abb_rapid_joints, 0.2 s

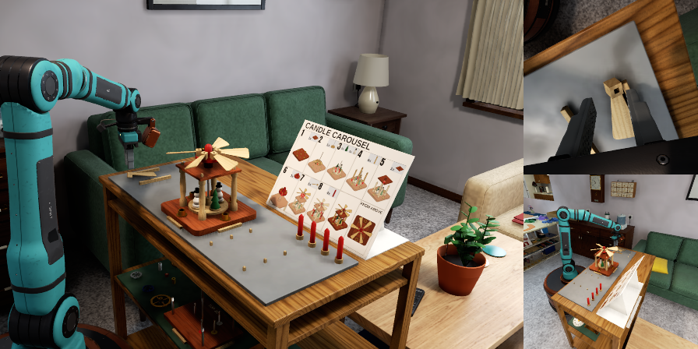R joints -42 0 110 0 69 56, 495 384 67, 0 0 -100, 25 97 0, 34. Base. Camera -205 -1133 675, 61 70 -36, 77 -64 4
MoveAbsJ [-41.5,0.3,110.4,-0.2,69.3,56.1], vmax, fine, tool0;
g_MoveTo 33.6;
Set_base [0.0,0.0,0.0];

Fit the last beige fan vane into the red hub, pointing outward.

MoveAbsJ [-41.7,0.6,111.3,0.0,68.0,56.2], vmax, fine, tool0;
Set_base [0.1,0.1,0.0];
